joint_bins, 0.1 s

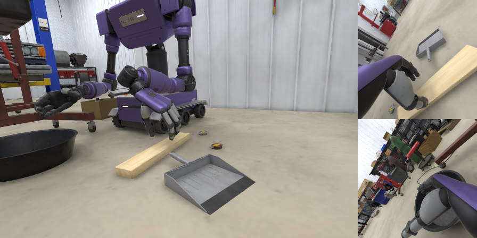R joints 23 21 -28 104 24 -11 86, 784 -62 301, 34 93 -11, 92 -36 -18, 168, tips 26 -19 216, 37 182 218, 7 183 219, -22 184 213, -49 181 180. L joints 24 2 -4 105 -37 -116 84, 554 477 106, -21 -2 -98, 11 -99 0, 95, tips 26 -20 218, 37 -144 219, 7 -138 219, -22 -141 213, -48 -146 192. Torso joints 19. Camera 1252 1110 371, -79 -58 -20, -58 81 -6

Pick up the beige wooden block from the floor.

128 128 128 128 128 128 128 255 128 128 128 128 128 128 128 128 128 128 128 128 128 128 128 130 125 130 125 126 128 128 178 128 128 128 128 128 128 128 125 128 128 127 128 128 128 128 128
